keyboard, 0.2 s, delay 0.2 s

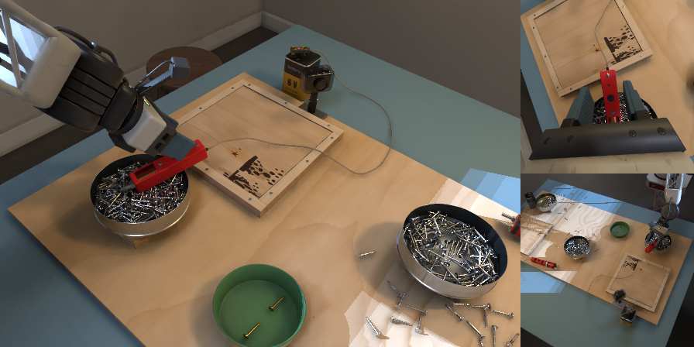R -111 467 543, 55 75 37, 56 0 -83, 48. Camera 601, 4 70 71, 100 -6 0

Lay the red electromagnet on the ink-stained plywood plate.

> a1
